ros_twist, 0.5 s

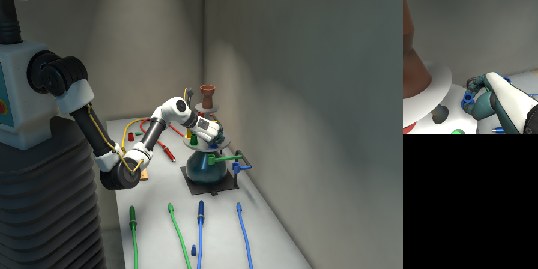R 472 -421 224, 54 10 -84, 16 -99 -1, 18, tips 15 30 124, 24 63 125, 7 63 125, -10 42 56, -22 41 51. Base. Camera -749 -1050 922, 78 44 -44, 49 -87 1

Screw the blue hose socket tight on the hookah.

twist: {linear: {x: 0.000, y: 0.004, z: 0.000}, angular: {x: -0.01, y: 0.00, z: -0.74}}
gripper: {position: 0.003}
thumb: {thumb_x: 0.001, thumb_y: 0.000, thumb_z: 0.000}
index: {index_x: -0.001, index_y: 0.000, index_z: 0.001}
middle: {middle_x: 0.000, middle_y: 0.003, middle_z: 0.002}
ring: {ring_x: 0.000, ring_y: 0.000, ring_z: 0.000}
little: {little_x: -0.001, little_y: 0.002, little_z: 0.001}
cmd_vel: {linear: {x: 0.000, y: 0.000}, angular: {z: 0.000}}
